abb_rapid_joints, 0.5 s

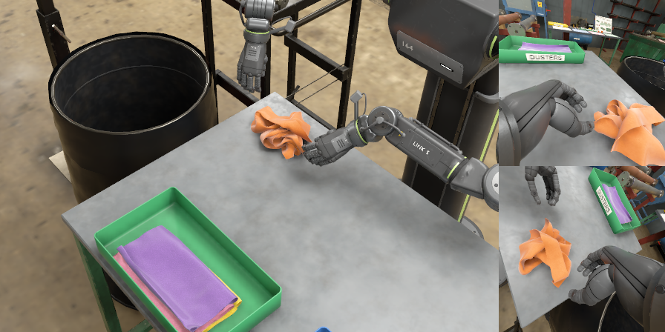R joints 120 80 -125 126 86 -65 15, 403 -300 953, -27 -15 -95, 83 47 -31, 34, tips 12 16 104, 18 63 105, 3 63 105, -11 63 102, -23 65 92. L joints 53 31 -82 122 19 -56 116, 423 -84 895, -6 -74 -67, -100 0 9, 26, tips 13 -20 105, 18 -59 105, 3 -58 105, -11 -60 102, -23 -60 92. Torso joints 701. Base. Camera 1256 653 1975, -45 -53 -72, -75 66 -1
T_ROB_R: MoveAbsJ [120.1,80.1,-124.5,125.6,86.1,-64.7,15.4], vmax, fine, tool0;
T_ROB_R: g_MoveTo 34.3;
T_ROB_R: Set_thumb [12.0,16.1,104.3];
T_ROB_R: Set_index [17.9,62.9,105.3];
T_ROB_R: Set_middle [3.2,62.9,105.1];
T_ROB_R: Set_ring [-10.6,62.9,102.3];
T_ROB_R: Set_little [-23.3,64.6,91.7];
T_ROB_L: MoveAbsJ [53.3,31.3,-82.3,122.2,18.6,-56.0,116.1], vmax, fine, tool0;
T_ROB_L: g_MoveTo 25.9;
T_ROB_L: Set_thumb [12.7,-19.9,104.5];
T_ROB_L: Set_index [17.6,-58.7,104.9];
T_ROB_L: Set_middle [3.4,-58.1,105.1];
T_ROB_L: Set_ring [-10.8,-59.5,102.5];
T_ROB_L: Set_little [-22.8,-60.4,92.1];
Set_torso [701.4];
Set_base [0.0,0.0,0.0];

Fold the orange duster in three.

T_ROB_R: g_MoveTo 34.4;
T_ROB_R: Set_thumb [12.1,15.9,104.3];
T_ROB_R: Set_little [-23.3,64.8,91.7];
T_ROB_L: MoveAbsJ [50.9,27.6,-83.2,118.7,14.6,-55.9,116.4], vmax, fine, tool0;
T_ROB_L: g_MoveTo 26.1;
T_ROB_L: Set_thumb [12.8,-19.6,104.7];
T_ROB_L: Set_index [17.6,-58.8,105.6];
Set_base [0.2,0.0,0.0];
